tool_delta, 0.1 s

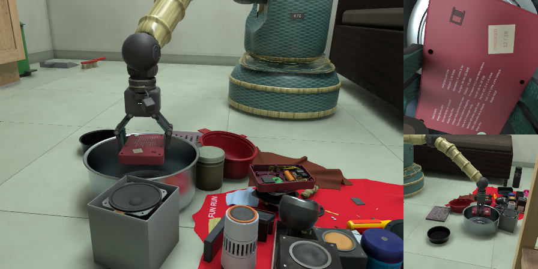R -137 316 746, 0 100 -1, -100 0 -5, 99. Camera 449, 1 35 94, 100 -2 0

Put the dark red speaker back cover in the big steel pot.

R499499544500500500489
